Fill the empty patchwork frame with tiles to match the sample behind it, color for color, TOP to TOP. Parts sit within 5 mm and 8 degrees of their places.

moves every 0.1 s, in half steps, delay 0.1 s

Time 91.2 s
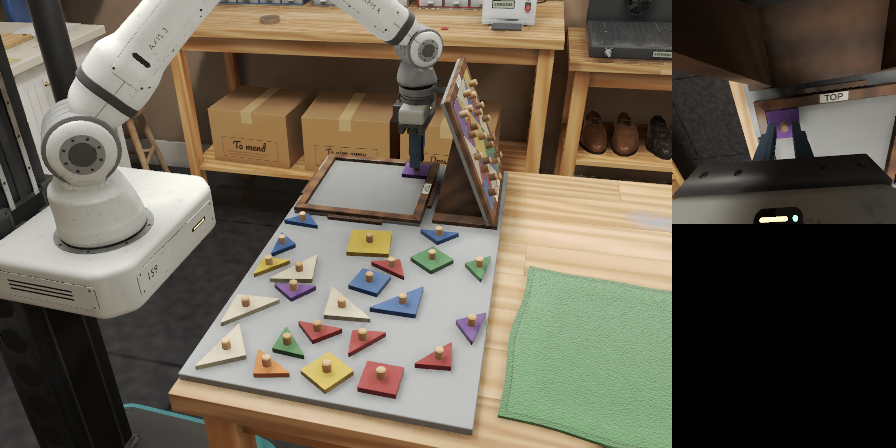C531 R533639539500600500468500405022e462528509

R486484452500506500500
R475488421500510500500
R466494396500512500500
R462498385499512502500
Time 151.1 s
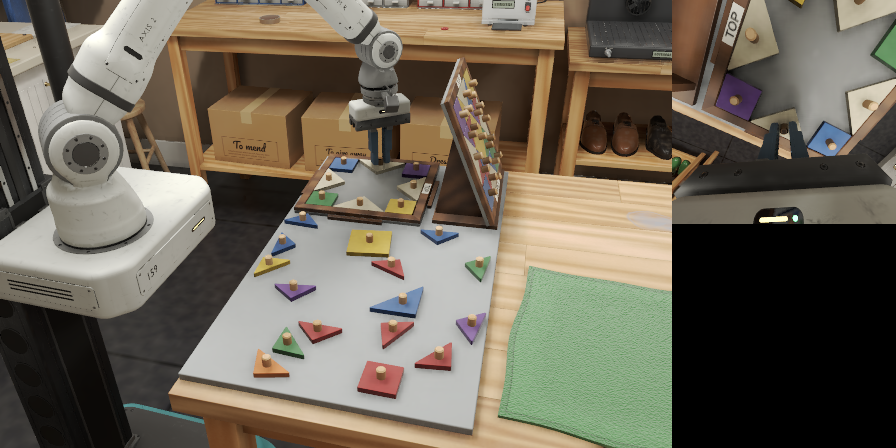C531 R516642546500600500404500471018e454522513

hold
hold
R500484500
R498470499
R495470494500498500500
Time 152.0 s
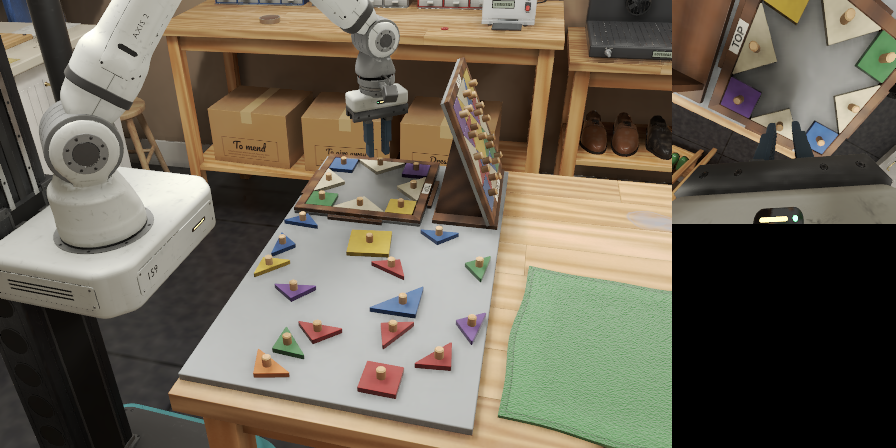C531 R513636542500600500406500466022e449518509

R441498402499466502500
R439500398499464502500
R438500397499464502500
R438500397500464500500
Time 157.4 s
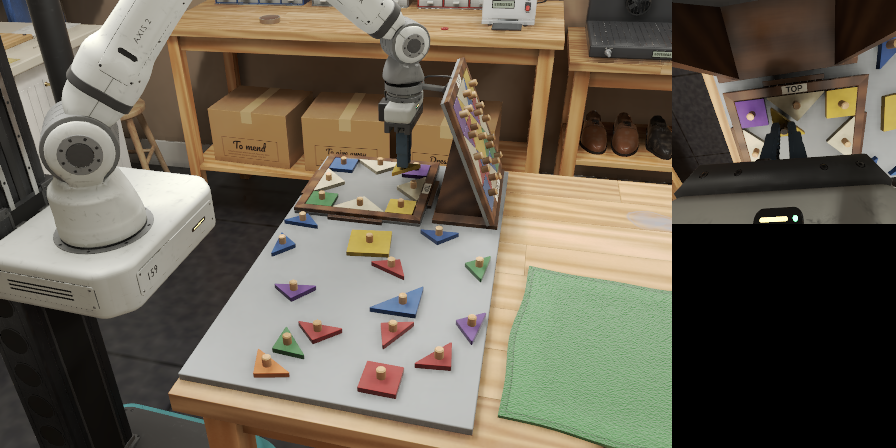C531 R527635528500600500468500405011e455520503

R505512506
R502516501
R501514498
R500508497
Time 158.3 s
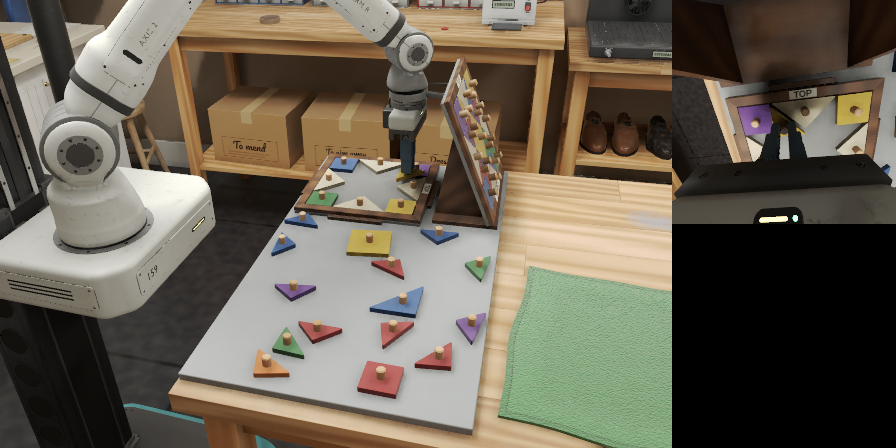C531 R528639529500600500468500405011e458523504

R501518498
R503510500
R503504500
R500504500
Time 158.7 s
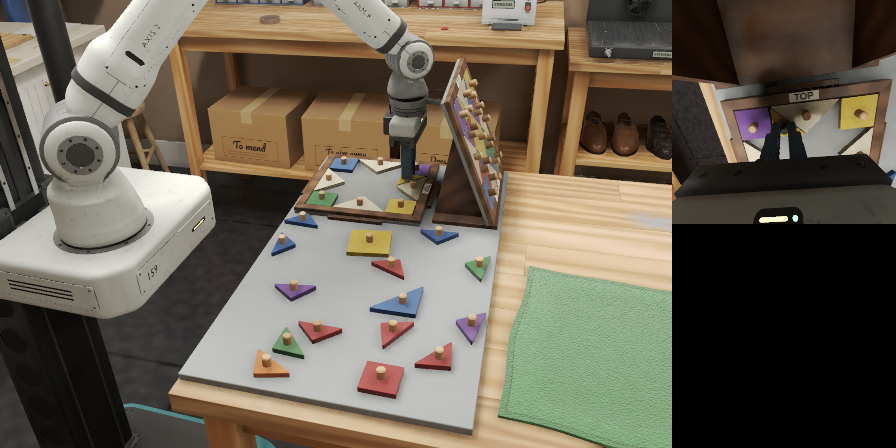C531 R528642529500600500468500405011e460524505

hold
hold
R500502500500500500511
hold
hold
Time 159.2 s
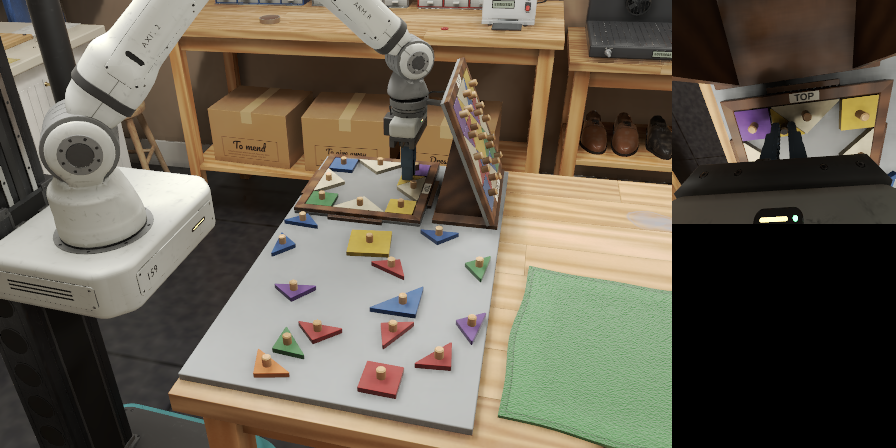C531 R529642529500600500468500405011e460525505

hold
hold
hold
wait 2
R499484502
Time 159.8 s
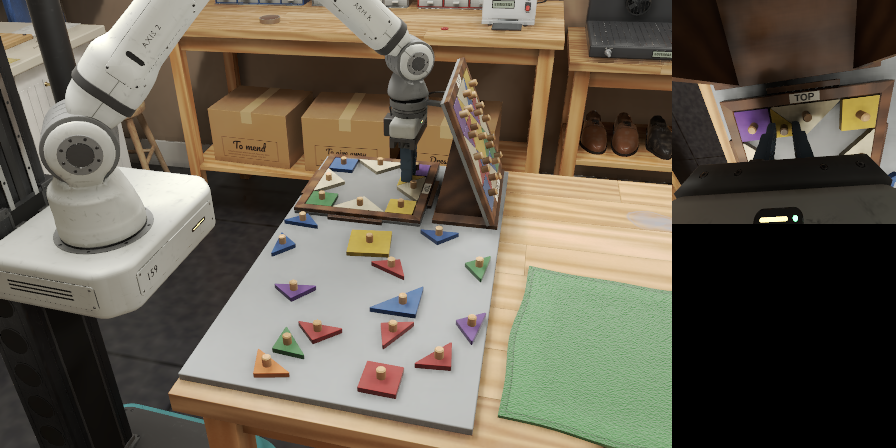C531 R529643529500600500468500405022e460525505

R498470499
R495468494500498500500
R488476483498492499500
R473484457498478493500
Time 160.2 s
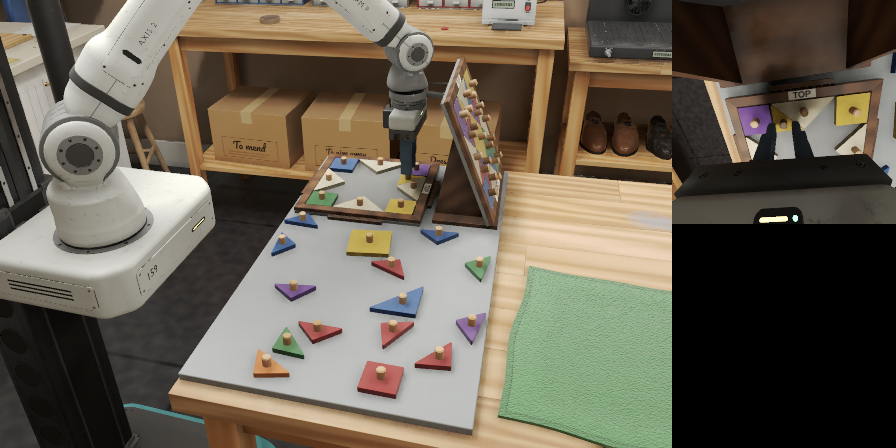C531 R528638529501600500469500405022e458523504

R457488427498464486500
R449492398498454483500
R453498384497448480500
R477500379500448480500
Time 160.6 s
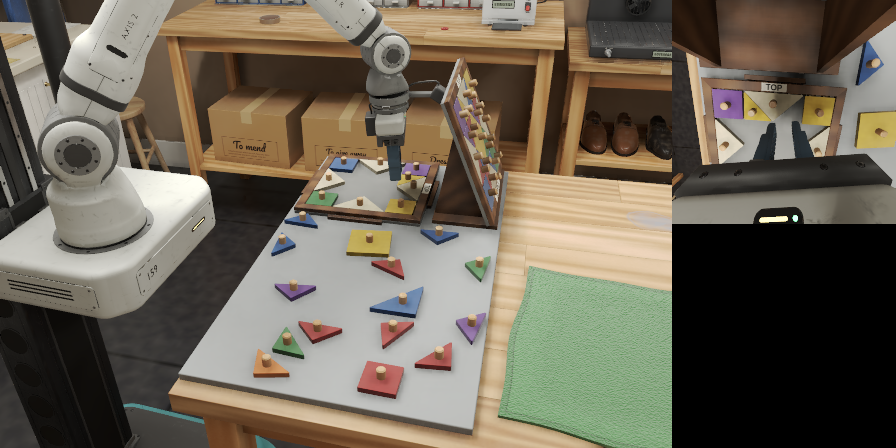C531 R520635514509600500492501400022e449514496

R504500380502448481500
R544502393502448481500
R577506413503448482500
R587508443504454485500
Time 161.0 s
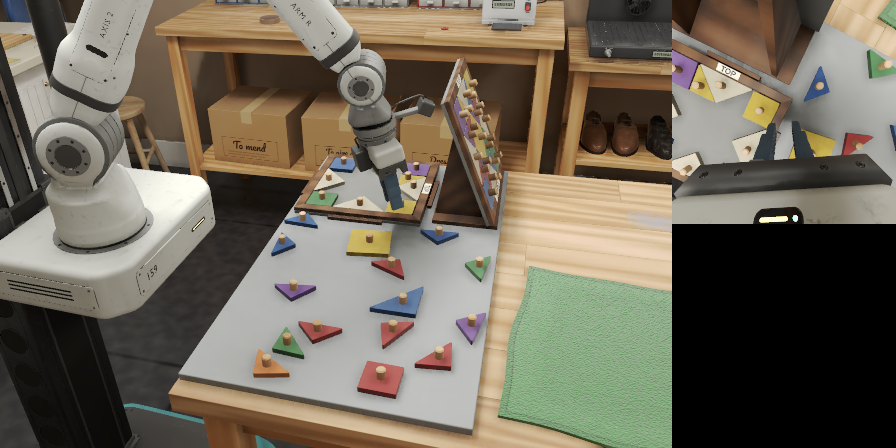C531 R522635489523597508531501405022e445511483

R575510467504464488500
R548506486503478490500
R522504497502490494500
R507504500
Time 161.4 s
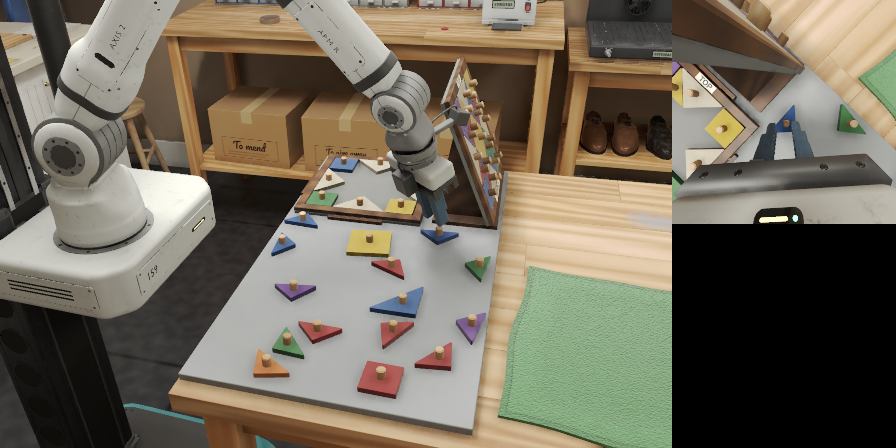C531 R537637481528594519555501416022e454517476

R502508501
R500506500
hold
hold
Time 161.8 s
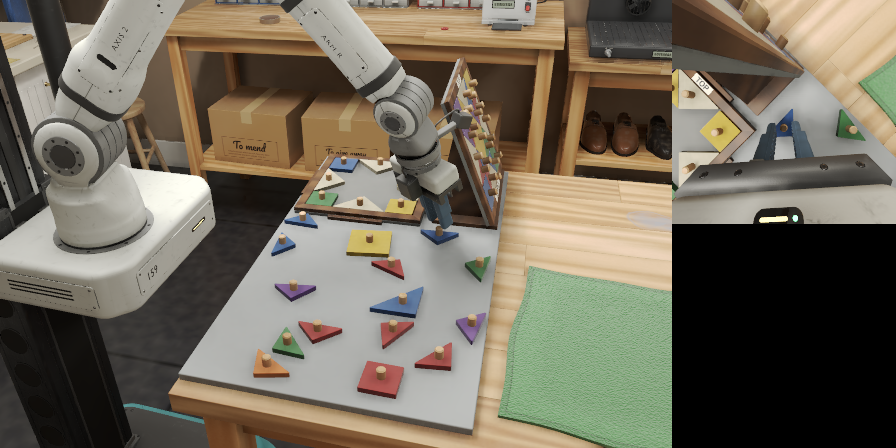C531 R538639481528594519556500417022e455518476

R500500500
R500502500
R500510500
R499518502
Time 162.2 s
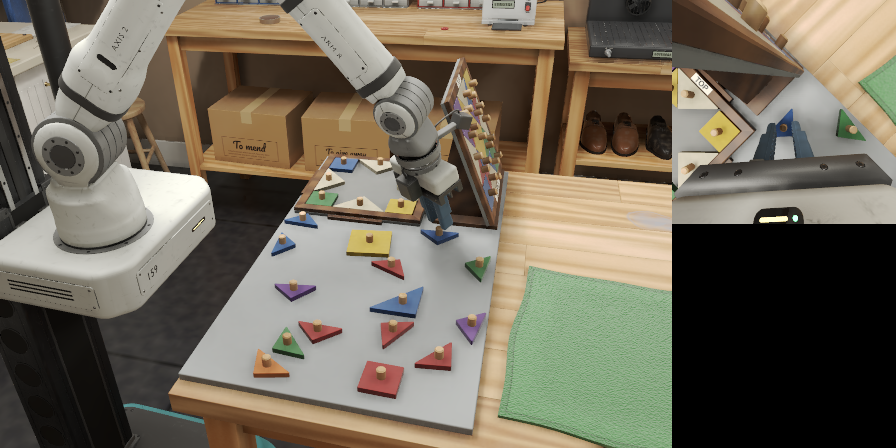C531 R538639481529594519556500417022e455518476

R499518502
R500514500
hold
R500502500
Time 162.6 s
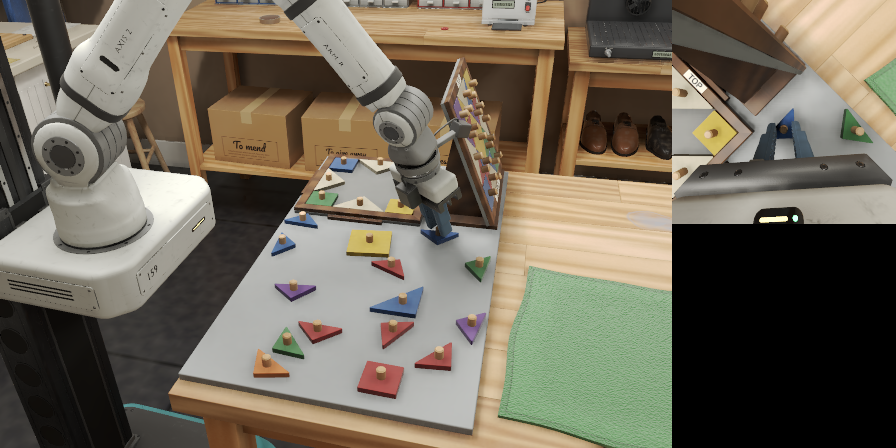C531 R538642481529594519556500417022e457520476

hold
R500500500500498500478
hold
hold
hold
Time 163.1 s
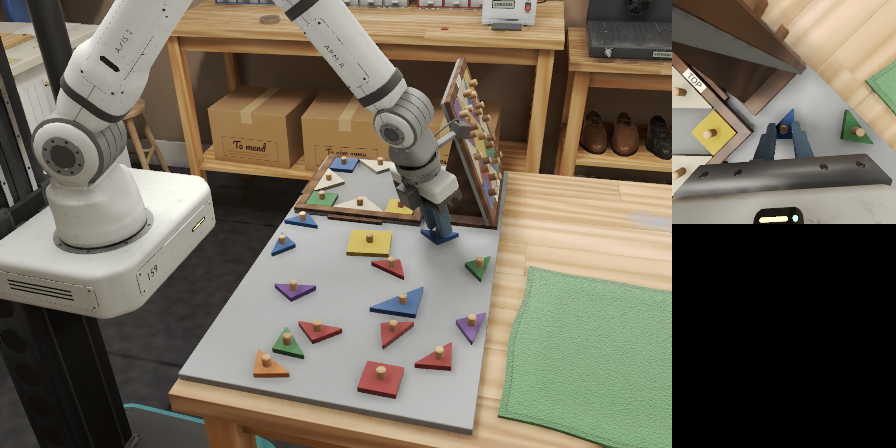C531 R538643481528594520556500417021e458520476

hold
hold
hold
hold
R499478502
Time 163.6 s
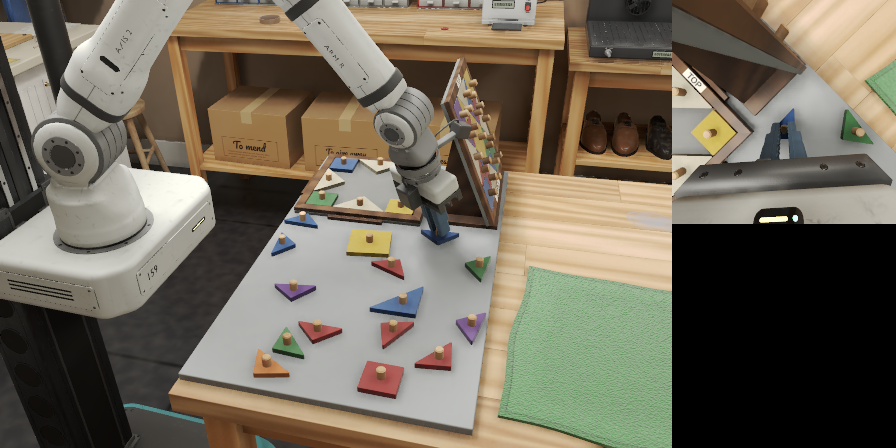C531 R538643481528594520556500417011e458520476

R497456500
R492448501500504500500
R482454504500510500500
R456468514500526500500
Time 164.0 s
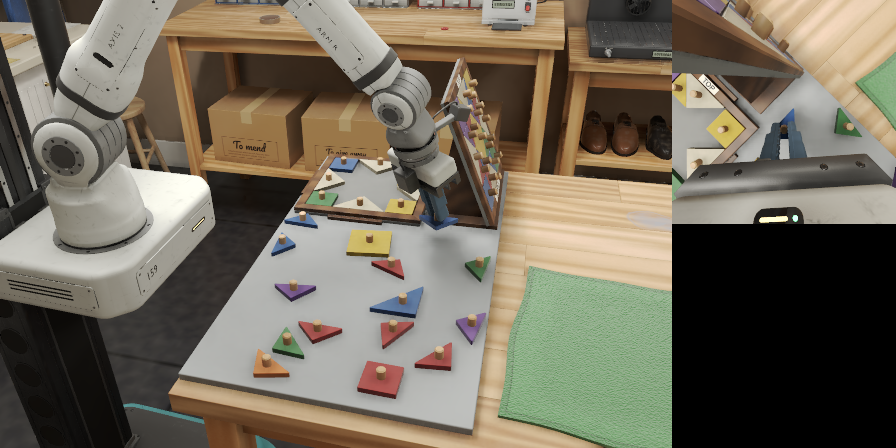C531 R537634481529594519555500416011e453516476

R431480525500540500500
R429490544500544500500
R442496556500544500500
R455502562502542501500
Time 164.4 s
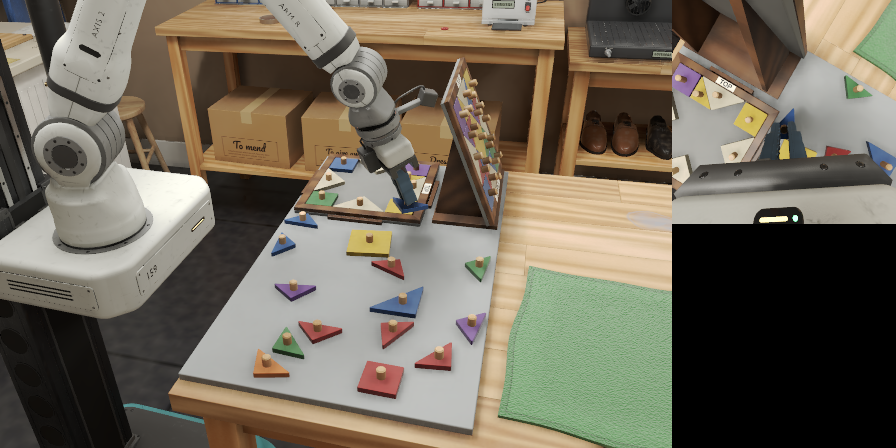C531 R524631488533594510529500404011e441509481

R477504566502540501500
R498506569502540501500
R508510572502538501500
R516512568500536500500
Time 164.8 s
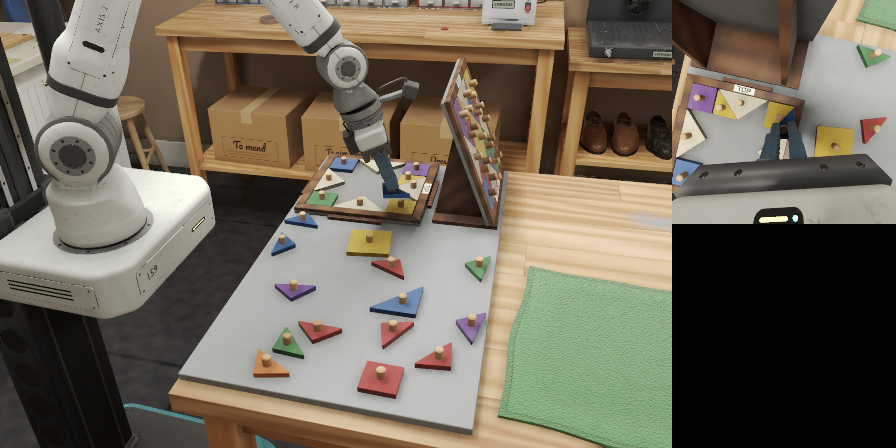C531 R520632502534594500500500400011e438507489

R521516561500536500500
R519514545503526500500
R510510523503514500500
R501510506
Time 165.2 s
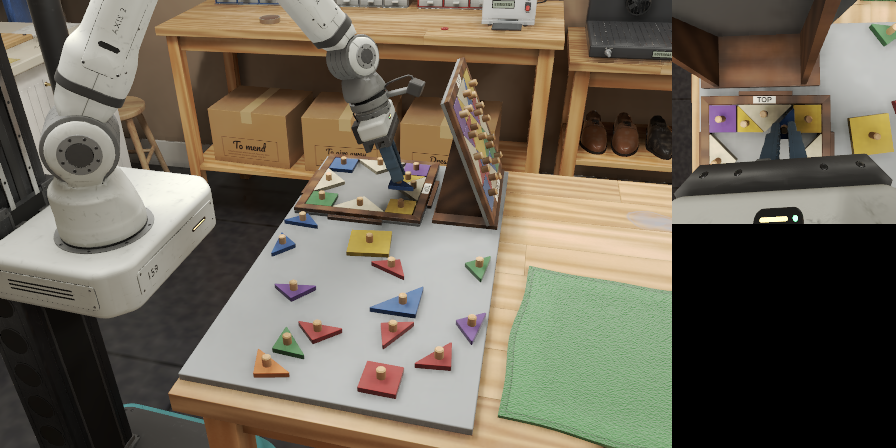C531 R523635513533594493478500402011e443511498

R500516500500502500500
R502516501
R500510500
hold
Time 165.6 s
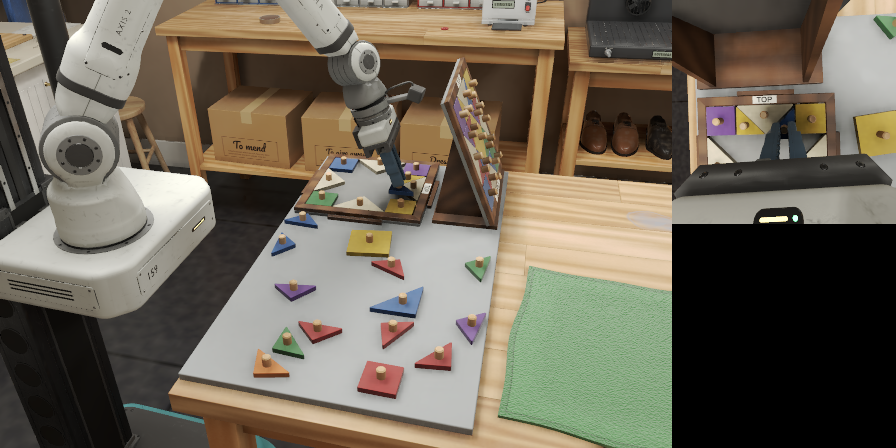C531 R524638514533594492477500403011e445512499

hold
hold
R503510500500498500500
R503518500500496500500
R508516496
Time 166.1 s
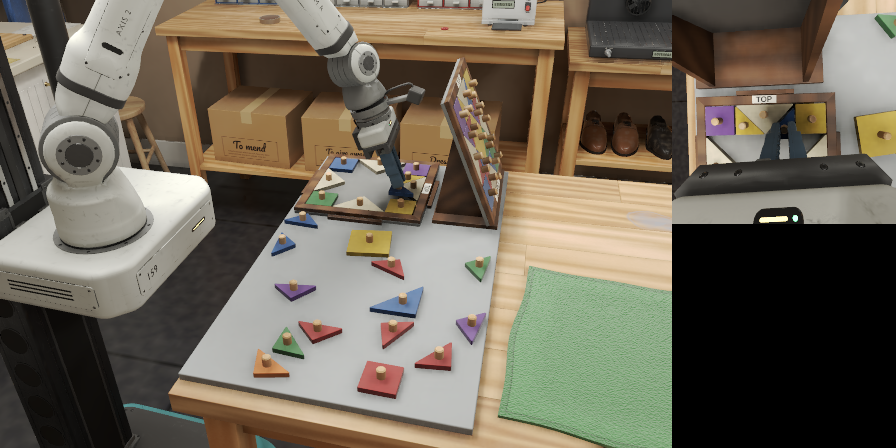C531 R523639513533594492477500403011e446513499

R510508493
R506506495
R503506500
hold
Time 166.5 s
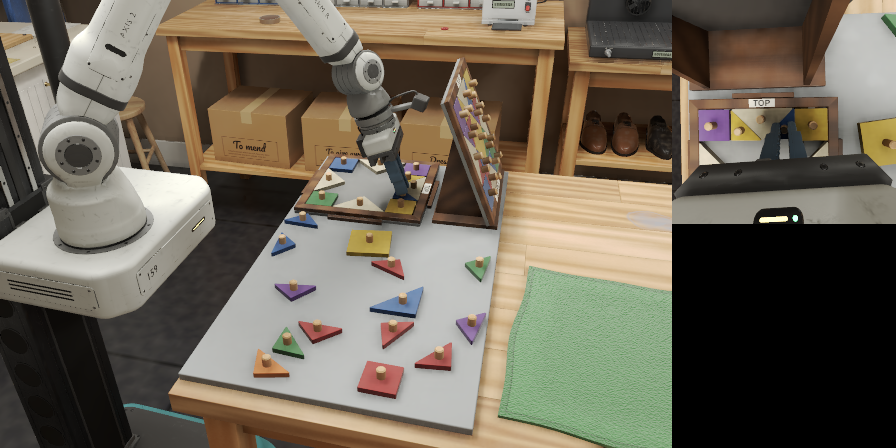C531 R525641512533594493478500402011e449515499

hold
R500502500500500500511
hold
hold
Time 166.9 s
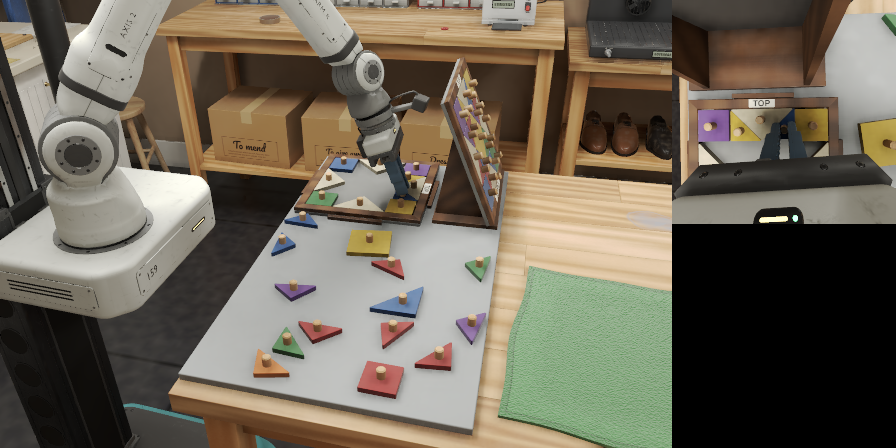C531 R525641512533594493479500402011e449515499

hold
hold
hold
R500486500
R500472500
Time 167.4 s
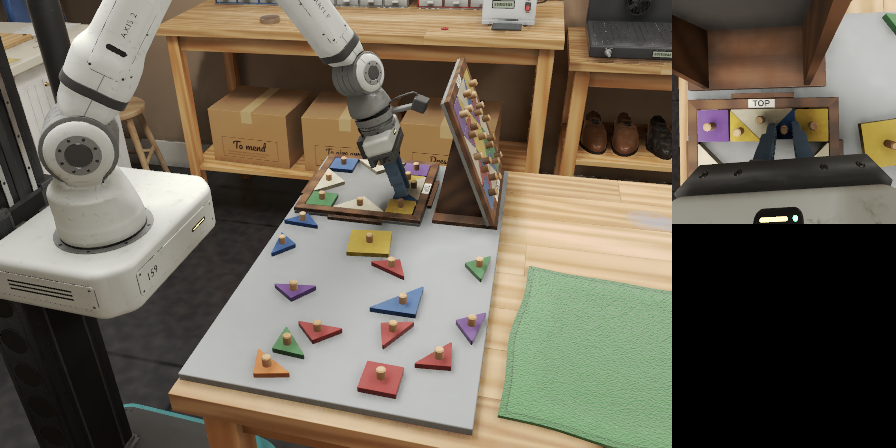C531 R525642512533594493479500402022e449515499

R496472495
R495480484500498503500
R494486455501498508500
R489492426503498512500
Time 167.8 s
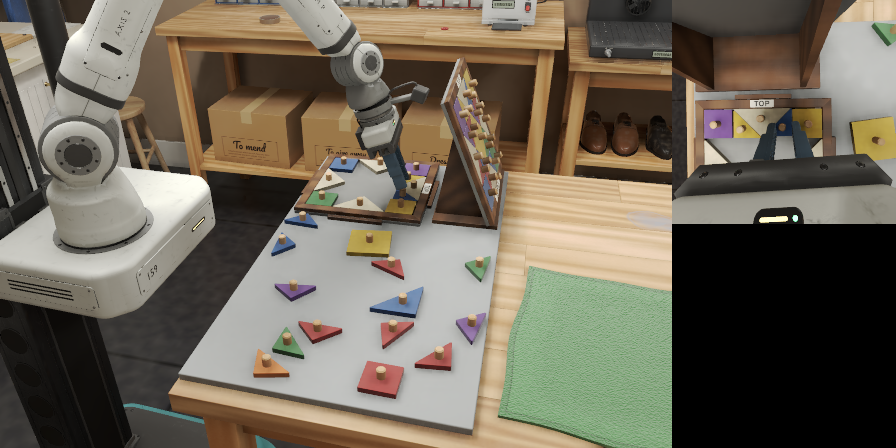C531 R525636511533594493479500402022e445512497

R483496404504498518500
R480498394503498520500
R481498390503496520500
R481500390504496521500
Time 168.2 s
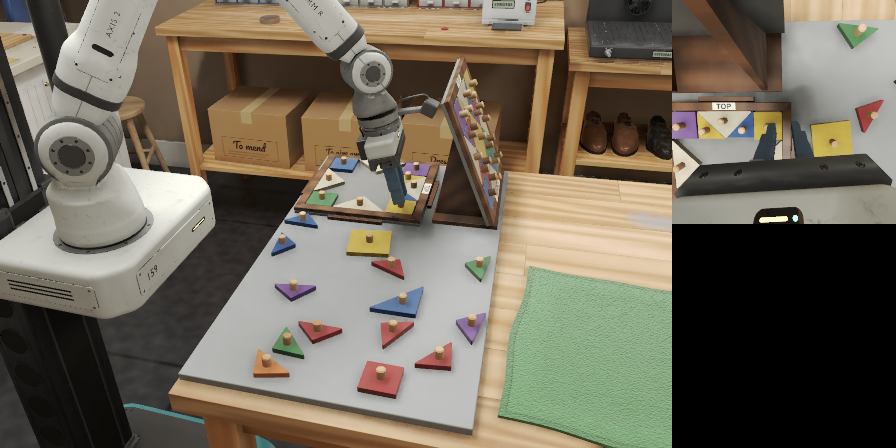C531 R522635492521598496481500402022e445511488

R481504390504496521500
R482508395503498520500
R484512412501498516500
R487514432500498513500
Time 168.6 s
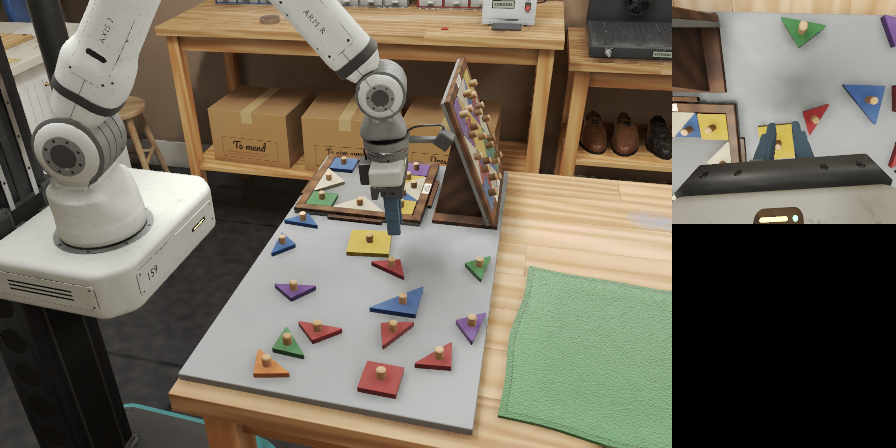C531 R518636469507600500483501401022e448513476

R493510460500498507500
R496506482499500504500
R498506493
R500508497
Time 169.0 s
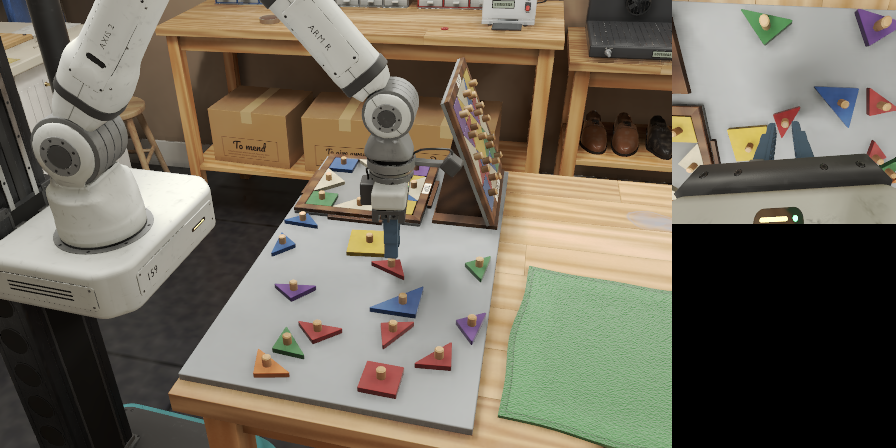C531 R516638459500600501484501401022e450515471

R500506500
hold
hold
R500500500
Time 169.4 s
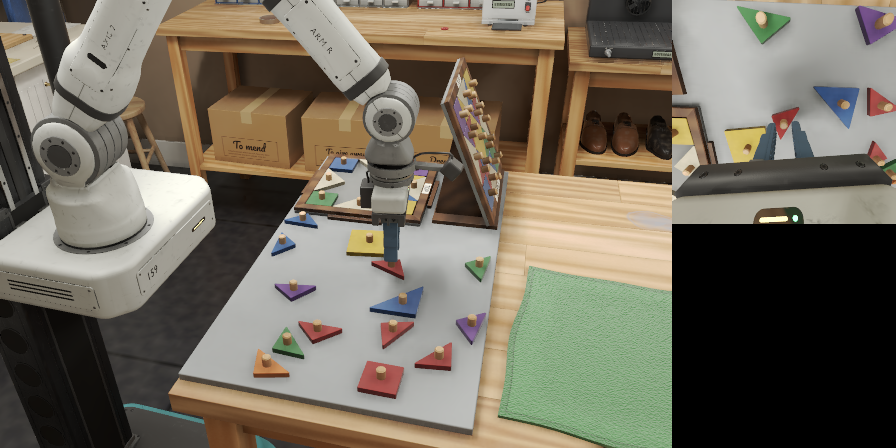C531 R516639459500600500484500401022e451515471

R500502500
R500510500
R499518502
R500520500
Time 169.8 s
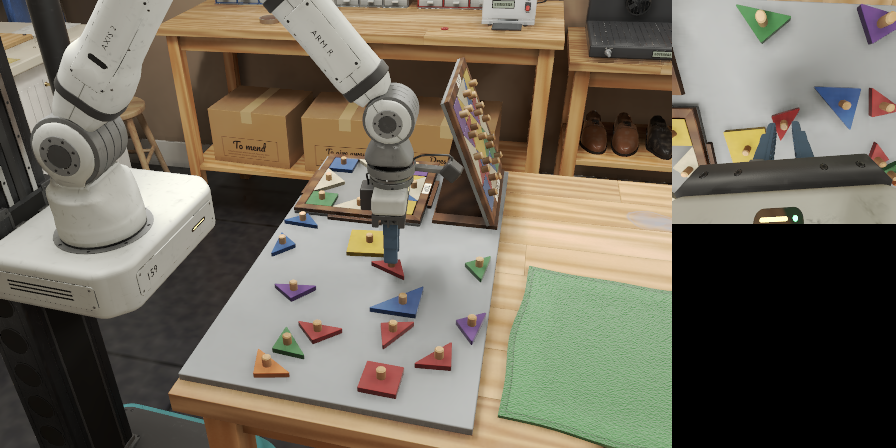C531 R516641459500600500484500401022e452516471

R500514500
R500506500
hold
R500500500500500500478
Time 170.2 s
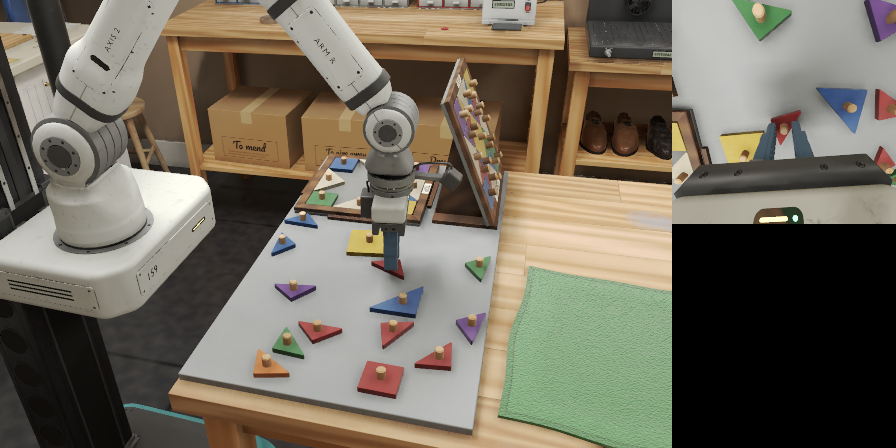C531 R516644459500600500484500401022e453517471

hold
hold
hold
hold
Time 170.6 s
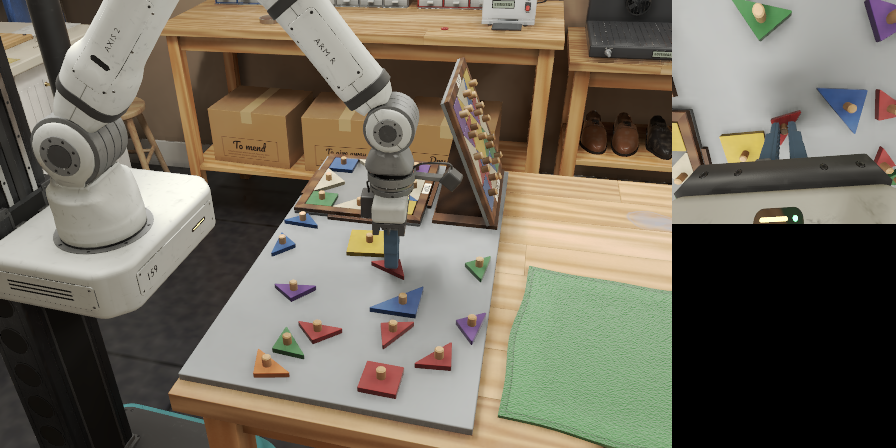C531 R516644459500600500484500401011e453517471

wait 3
R500478500
R499458502
R498448509
R500454520500504500500
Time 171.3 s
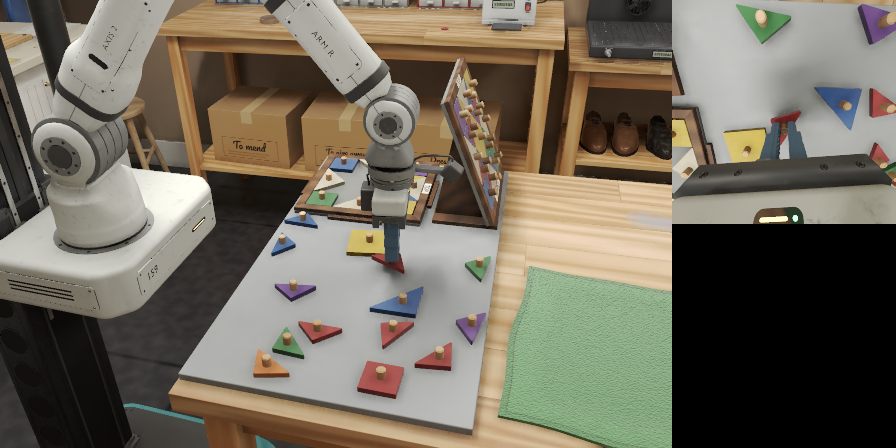C531 R516639459500600500484500401011e451515471

R500468550500510500500
R497480583500516500500
R495490612500520500500
R494498624502524501500
